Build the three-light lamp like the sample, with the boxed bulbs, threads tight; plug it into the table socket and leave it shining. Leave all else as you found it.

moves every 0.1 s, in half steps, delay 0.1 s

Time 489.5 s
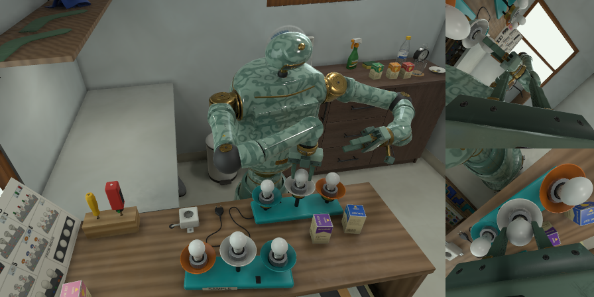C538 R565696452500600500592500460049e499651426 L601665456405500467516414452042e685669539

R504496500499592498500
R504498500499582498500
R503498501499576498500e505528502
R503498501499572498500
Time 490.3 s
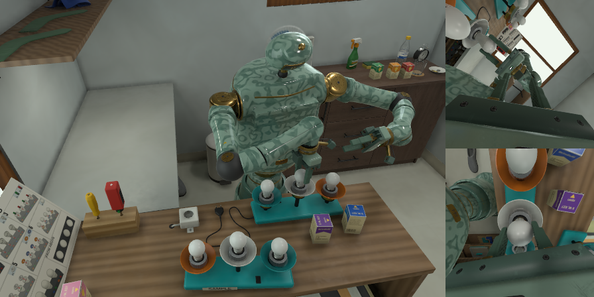C538 R566695452500600501536501407048e501658427 L601665456405500467516414452042e685669539

R500498500500506500510
hold
hold
hold
R498492501
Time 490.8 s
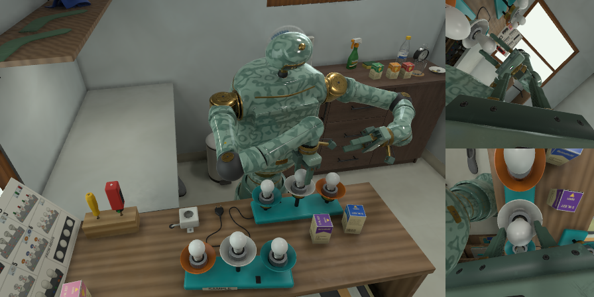C538 R566695452500600501534501406058e501658427 L601665456405500467516414452042e685669539

R500456500
R503422496498496501505
R510420475498472501500
R519440450500448500510
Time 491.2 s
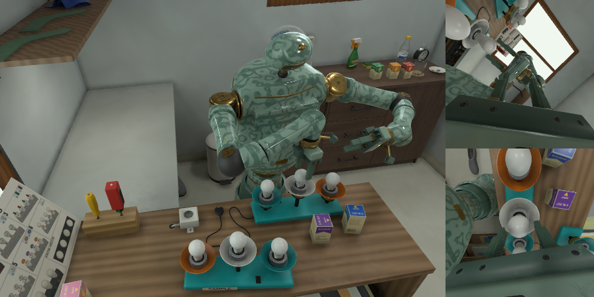C538 R567684451499600500538500407063e502647427 L601665456405500467516414452042e685669539

R529484425502434499500
R536528412500428500505
R535556410500426500500
R533568418499424498500
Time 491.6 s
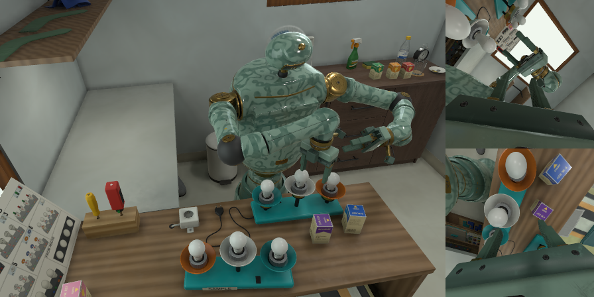C538 R573683434500600501578501437075e504642427 L601665456405500467516414452042e685669539

R528582427499424498500
R522590442499428498500
R514578466499448498500
R507560487497470499500e507538501
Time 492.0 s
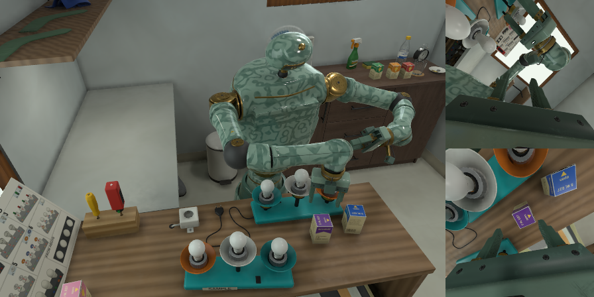C538 R579701420500600501599500486075e508649427 L601665456405500467516414452042e685669539

R501534497497486499500
hold
hold
hold
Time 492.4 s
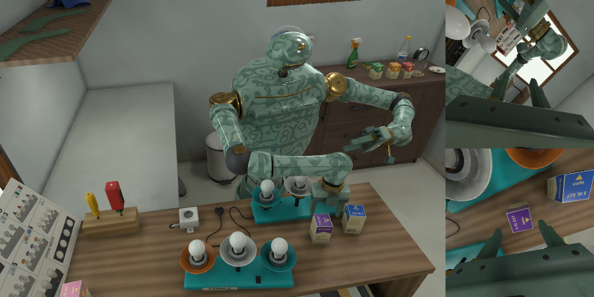C538 R580707419500600500600500495075e508652427 L601665456405500467516414452042e685669539

hold
hold
R502530504500496500492
R505558504500492500491
R505562504
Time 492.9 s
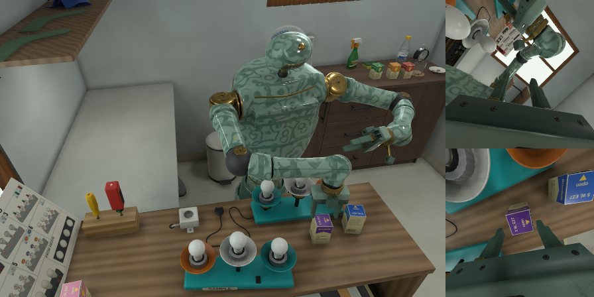C538 R580713419500600500600500498066e508656428 L601665456405500467516414452042e685669539

R501550502
R500530500
R500516500
hold
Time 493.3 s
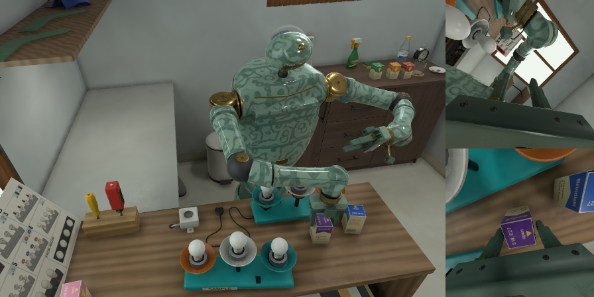C538 R580721419500600500600500499066e509660428 L601665456405500467516414452042e685669539

R499500503
R499498503500500500487
hold
hold
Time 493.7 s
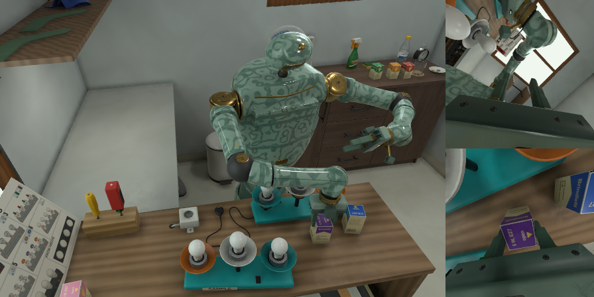C538 R580721419500600500600500499055e509660428 L601665456405500467516414452042e685669539

R500500500500500500497
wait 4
R496450500500498500500
R487404500500496500500
R461390498500490500500
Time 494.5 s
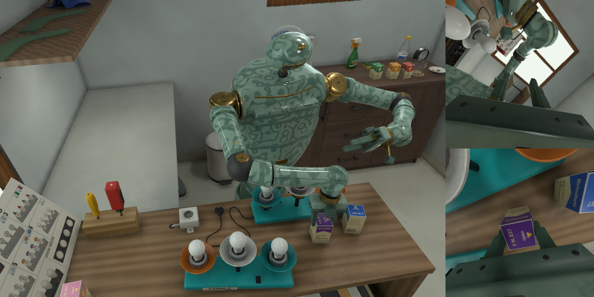C538 R580714419500600500600500500055e507654427 L601665456405500467516414452042e685669539

R431402497500486500500
R405420494501484502500
R388438492501482502500
R381452491503482501500
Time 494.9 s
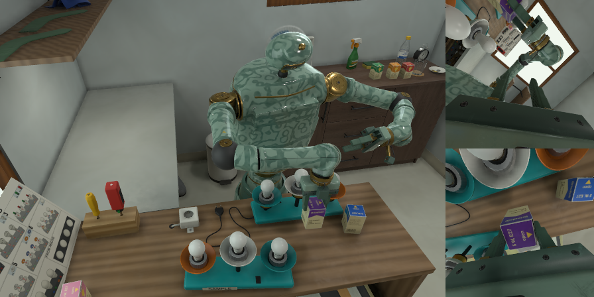C538 R564695418500600499599500511055e489642427 L601665456405500467516414452042e685669539

R377462493503484501500
R375468492501484502500
R372474491501482502500
R372480491501482502500
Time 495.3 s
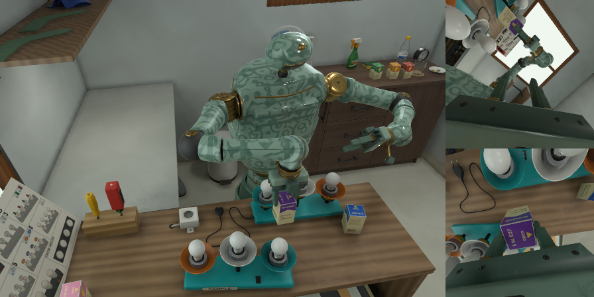C538 R537687415501600500597500523054e464638433 L601665456405500467516414452042e685669539

R372484491501484502500
R372488491501484502500
R372492491501482502500
R371496489501482502500
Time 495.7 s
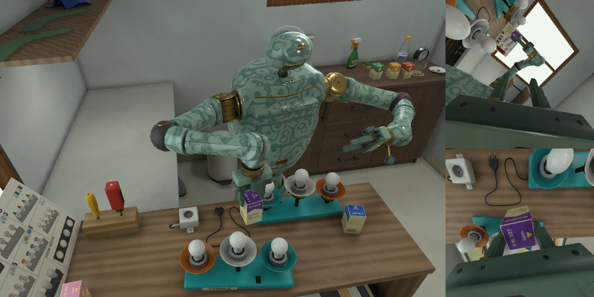C538 R510684413500600500594500535054e443638447 L601665456405500467516414452042e685669539

R369498490501484502500
R369502490500484500500
R372506491500482500500
R372510491501482502500
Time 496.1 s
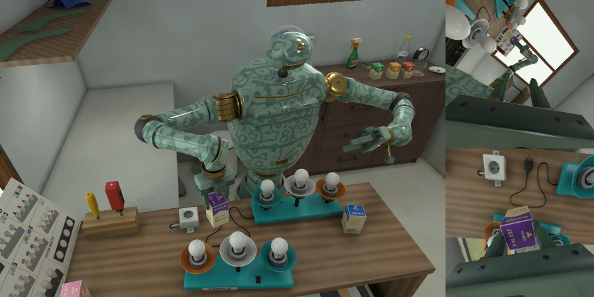C538 R482684410501600500588499547054e429643462 L601665456405500467516414452042e685669539

R371514489501484502500
R371518489501484502500
R371524489499482503500
R372530491499482503500
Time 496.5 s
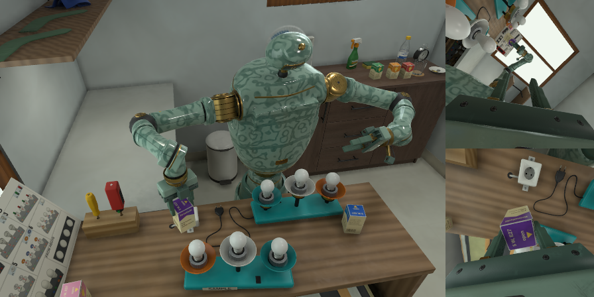C538 R454687408501600500581499558054e423648472 L601665456405500467516414452042e685669539

R375536492499484503500
R381550491499484503500
R390564491501484502500
R411584493501484502500
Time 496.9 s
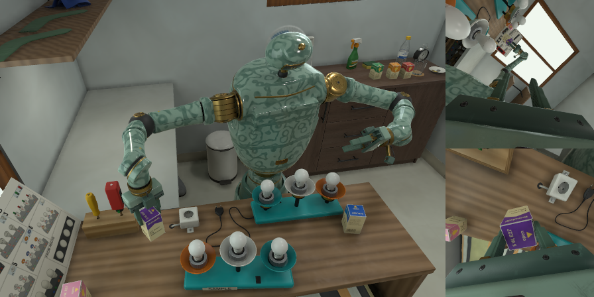C538 R428697405501600500573499568054e421650476 L601665456405500467516414452042e685669539

R438598498498486501500
R467588501498492501500
R487566502
R497544499
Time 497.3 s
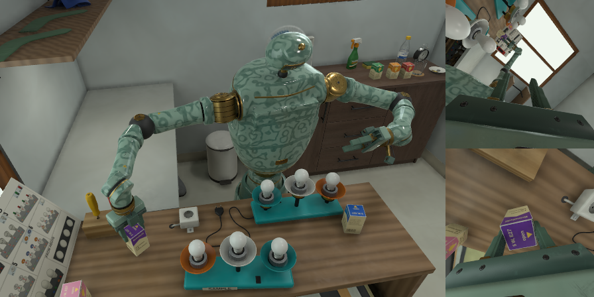C538 R418715404501600501567499574054e421652476 L601665456405500467516414452042e685669539

R498528501
R499518503
R498512501
R500506500
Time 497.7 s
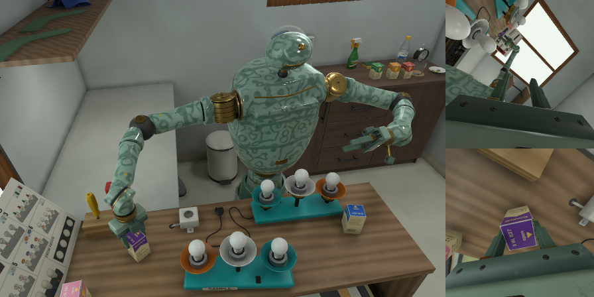C538 R417721405500600500568500574054e421652475 L601665456405500467516414452042e685669539

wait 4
R500500500
hold
hold
hold
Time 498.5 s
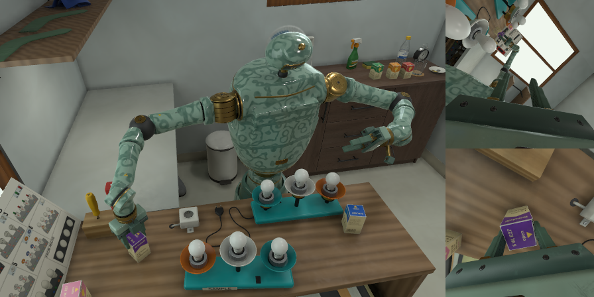C538 R417721404500600500568500574054e421652475 L601665456405500467516414452042e685669539

R500500500500500500512
hold
hold
hold
R501480502 L503494485500502500508
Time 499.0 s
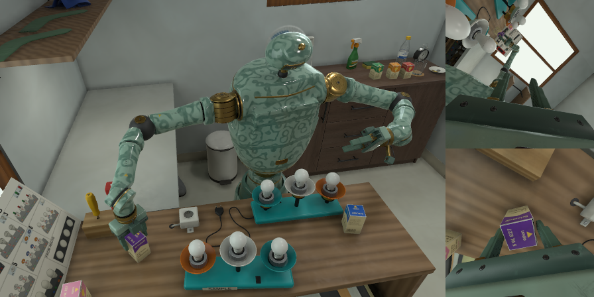C538 R417721404500600500568500574066e422652475 L601665456405500467516414452042e685669539

R500438500 L515482445
R499400498 L524476411498500501506
R500380500 L527478399
R500372500501498502500 L524492411
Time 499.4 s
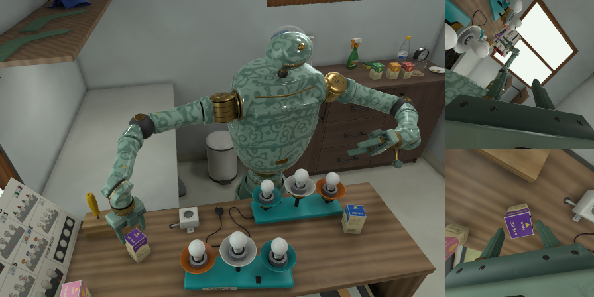C538 R417706404500600500568500574066e421650477 L605661442405500468516413453053e682672525

R498370501 L514518448
R500382500 L505532479
R501406502 L502520495
R501436502500502500500 L500506500
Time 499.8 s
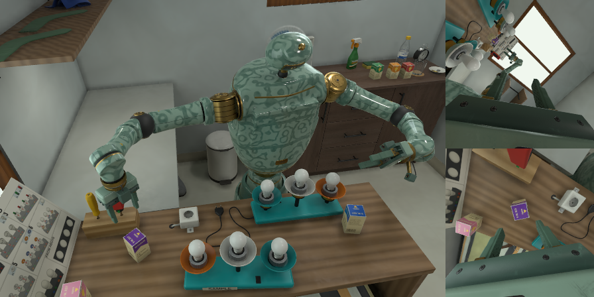C538 R417680404500600500567500574066e423647473 L607665432405500468516413453053e679675519

R500470500
R500492500
hold
hold
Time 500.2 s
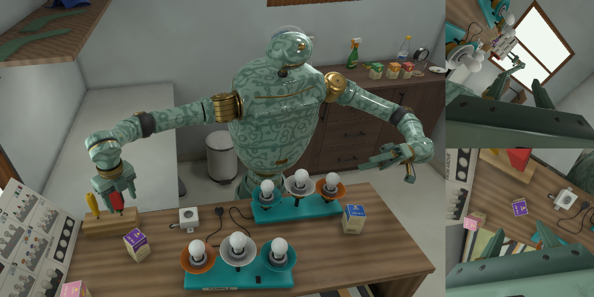C538 R417674404500600500568500574066e423646471 L607665432405500468516413453053e680675519

B499499498
B495497491
B488493479
B481489466
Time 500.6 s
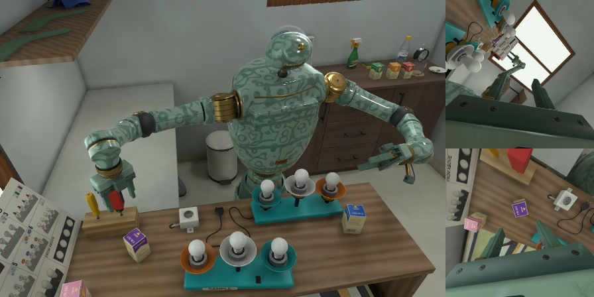C538 R414674407500600500569500573066e419646477 L604666432405500470515413452053e677675517

B475485455
B469482445
B464480437
B460478431
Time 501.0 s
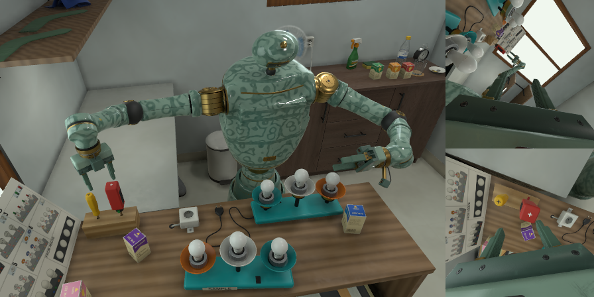C538 R385674438500600500579500562066e399646508 L577666434401500484508413451053e660675507

B458477427
B457477425
B457477425
B458477427
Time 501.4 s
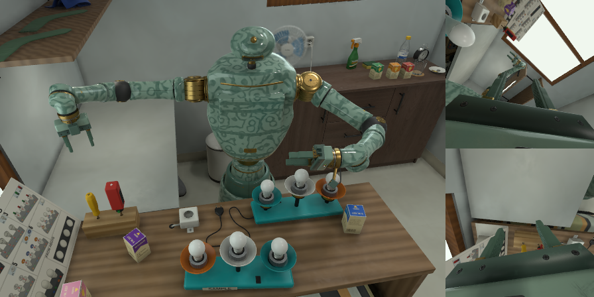C538 R351674491500600500591500542066e380646558 L537665445400500507497413450053e634675497

B460478431
B464480438
B470483446
B476486456
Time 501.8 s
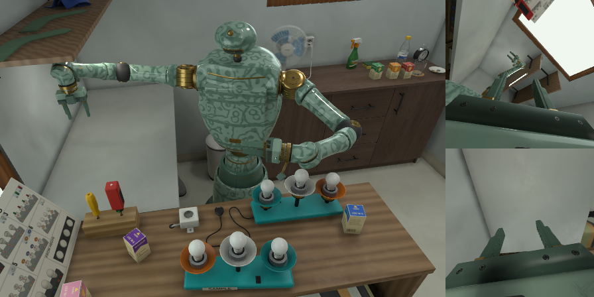C538 R331674546500600500597500523066e373646602 L504665463404500527487413452053e611675494

B482489467
B488493480
B495497492
hold
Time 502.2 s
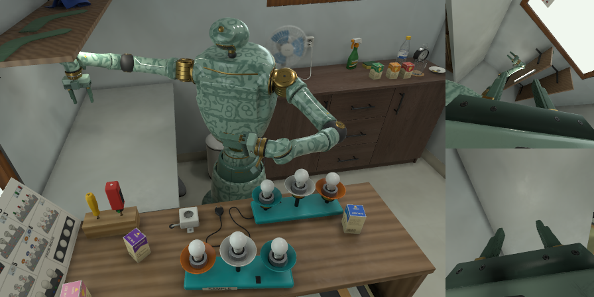C538 R326674570500600499599500515066e373646618 L491665472406500535483413453053e602675494

hold
hold
hold
L501498502
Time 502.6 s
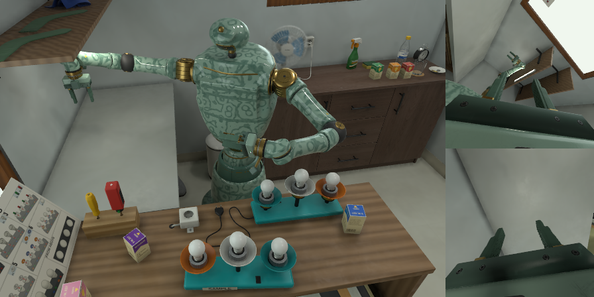C538 R326674569500600500599500515066e373646617 L491665471406500535483413453053e602675493

hold
hold
hold
L495528491497504481500
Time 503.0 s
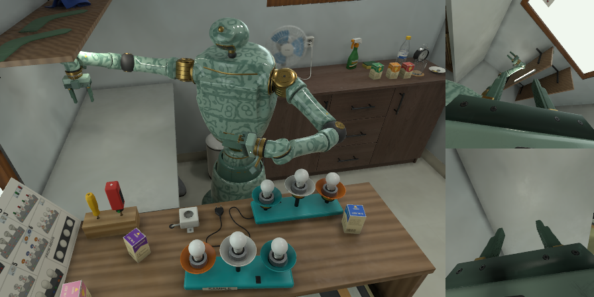C538 R326674569500600500599500515066e373646617 L491665471406500535483413453053e602675494

L494558479494506462500
L493568472493508454500
L493566472491508455500
L493564472491508455500
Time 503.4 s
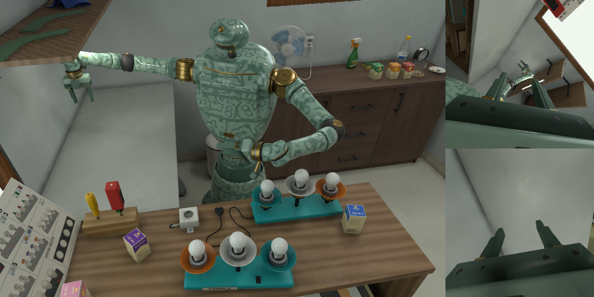C538 R326674569500600500599500515066e373646617 L490677467412526539458420458053e596668488

L494566471490508454500
L494566471488508454500
L494564471488508454500
L494564471486508455500
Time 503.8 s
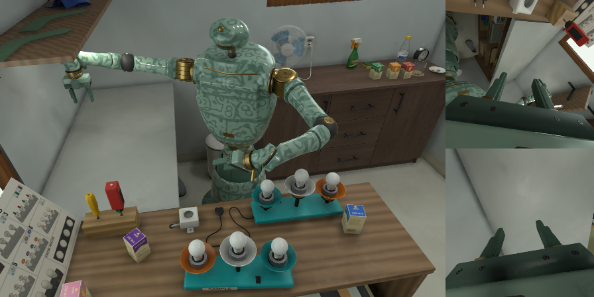C538 R326674569500600500599500515066e373646617 L489692461429556541430436467053e584661482

L496562471486508455500
L498562470486506455500
L499564471485506458500
L499564476484508459500
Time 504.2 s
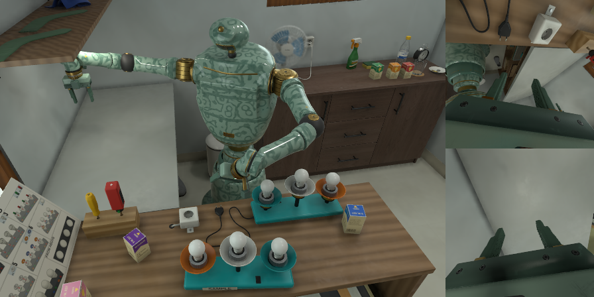C538 R326674569500600500599500515066e373646617 L488706454454580539411461477053e568656478

L502564477483508457500
L503566479483508457500
L504564482484508459500
L504554491487506471500
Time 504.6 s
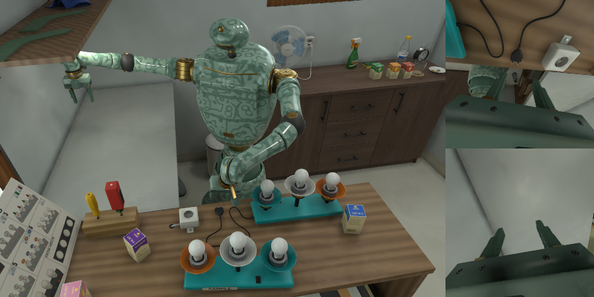C538 R326674569500600500599500515066e373646617 L489721449485594530402489486053e550654479

L504542498491504482500
L503524501
L500506500499500498500
hold
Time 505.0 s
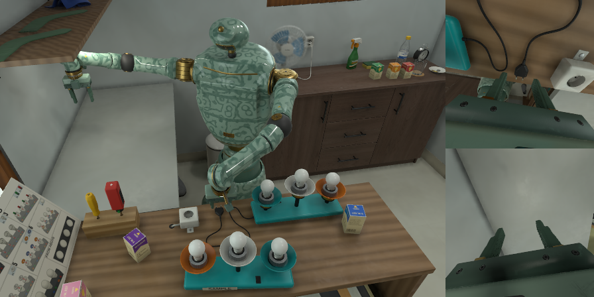C538 R326674569500600500599500515066e373646617 L490728448497597526401500489053e545656480

hold
L501500502
hold
hold
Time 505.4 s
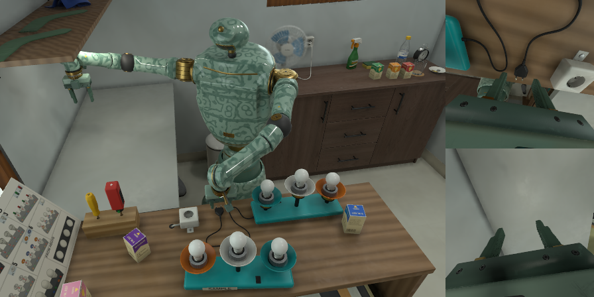C538 R326674569500600500599500515066e373646617 L490728448497597526401500489053e545656480

hold
L496528497500498500493
L493554495500498500491
L495554498
L497540499
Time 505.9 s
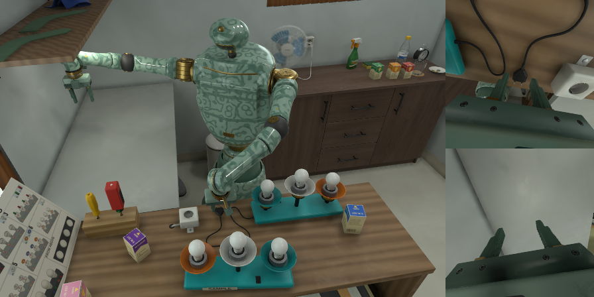C538 R326674569500600500599500515066e373646617 L489736448497596526401500488044e541662481

L500524500
L500512500
hold
hold
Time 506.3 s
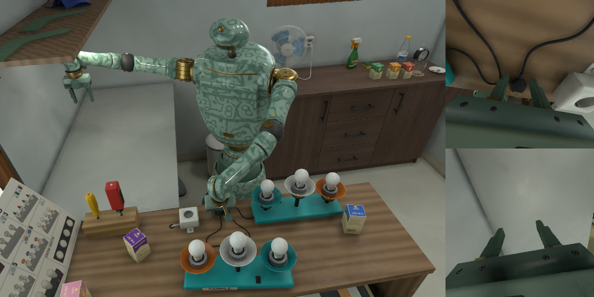C538 R326674569500600500599500515066e373646617 L488740448497596526401500488044e539665482

L502500499500500500460
L502500499500500500460
L501500502498500501460
L499498503498500501489
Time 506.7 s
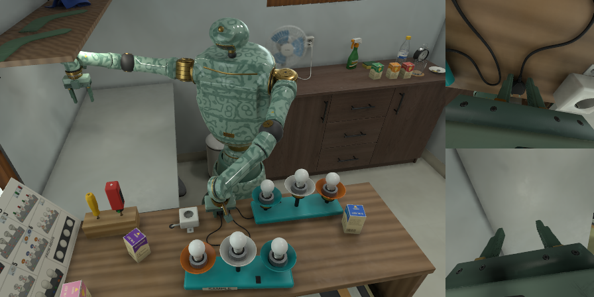C538 R326674569500600500599500515066e373646617 L488740447497597526401500488006e540664482

L501498502500500500500
hold
hold
L500500500500500500540
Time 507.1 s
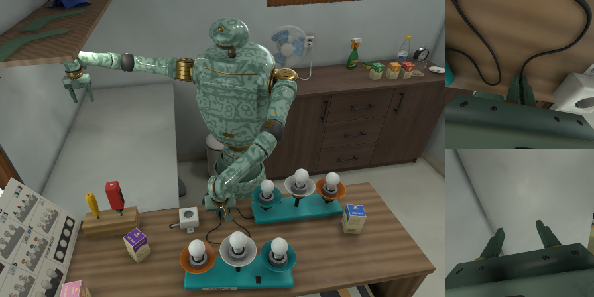C538 R326674569500600500599500515066e373646617 L488740448497597526401500488006e540664482

hold
hold
hold
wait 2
L500496513
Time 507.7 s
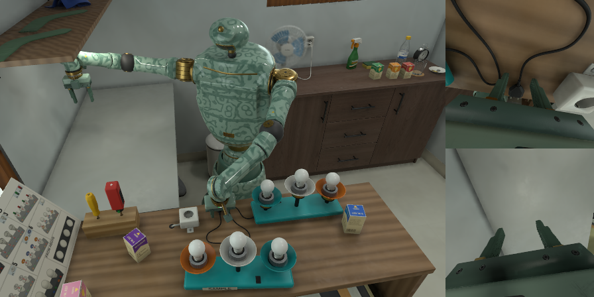C538 R326674569500600500599500515066e373646617 L488740448497597526401500488045e539664482

L499496525
L499496525500498500500
L498498519500496500500
L498500514500494500500
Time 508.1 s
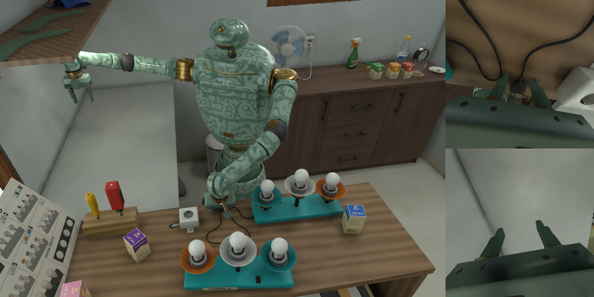C538 R326674569500600500599500515066e373646617 L488740452497597525401500487046e545663481

L498502514
L500500509500498500500
hold
hold
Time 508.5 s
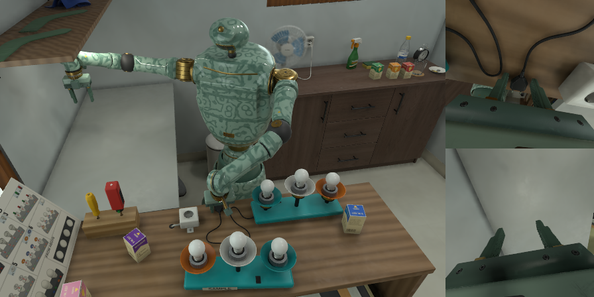C538 R326674569500600500599500515066e373646617 L488740454496597525401500484046e546663480

L501500502500500500460
L501500502500500500460
L501500502500500500466
hold
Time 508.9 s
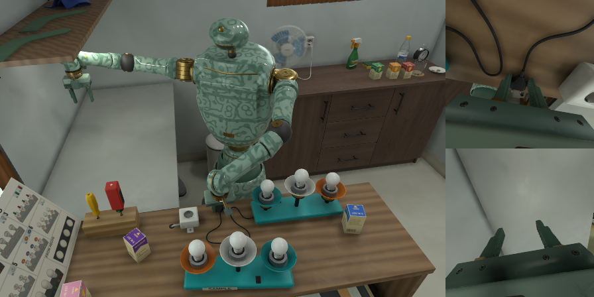C538 R326674569500600500599500515066e373646617 L488740454496597525401500484034e546663480

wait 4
L501462502
L501424502
L501402502
L501404502503500501500
